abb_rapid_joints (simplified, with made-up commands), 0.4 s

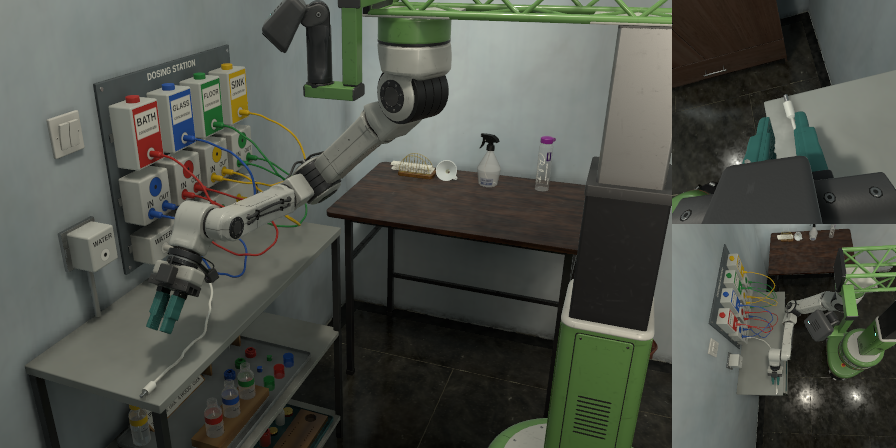R joints 27 48 -100 110 49 -54 -1, 720 379 125, 4 67 -74, 100 -7 -1, 23. Torso joints 535. Base. Camera -61 1290 842, 37 -84 -40, -92 -39 -2
MoveAbsJ [26.9,48.4,-100.3,110.2,49.3,-54.1,-1.4], v10, fine, tool0;
g_MoveTo 23.4;
Set_torso [535.3];
Set_base [0.0,0.0,0.0];

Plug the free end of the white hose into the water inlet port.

MoveAbsJ [18.0,48.4,-100.7,95.9,57.0,-44.8,-12.8], v200, fine, tool0;
Set_base [-0.2,0.0,0.0];
